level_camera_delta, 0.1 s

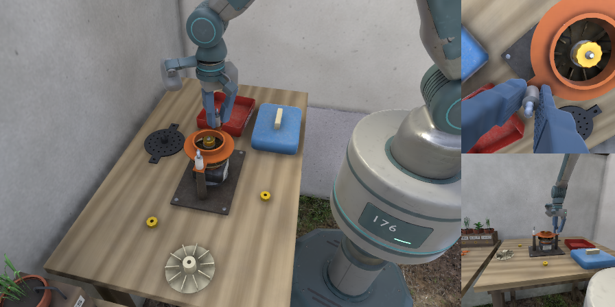R -43 483 626, 1 100 0, -93 1 -37, 16. Base. Camera 620, 0 69 72, 100 0 0

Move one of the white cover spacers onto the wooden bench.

R499480500500500500484 B500500500
